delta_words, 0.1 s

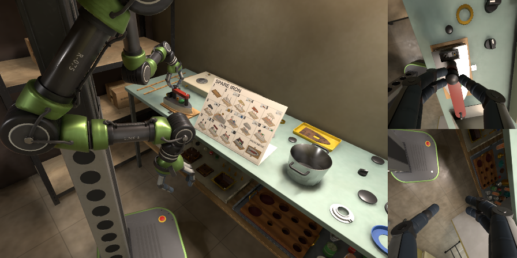R -21 623 536, 29 95 11, 89 -31 34, 49, tips 0 -34 146, 12 32 147, -12 32 147. L -90 631 1323, 0 100 0, 90 0 44, 20, tips 0 20 145, 12 -17 146, -12 -17 146. Base. Camera 775, 3 59 81, 100 -4 0

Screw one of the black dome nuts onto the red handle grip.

R right 0 open 1t500500500i500500500m500500500 L up 1 ccw 29 close 2t500500500i500502500m500501500 B500500500
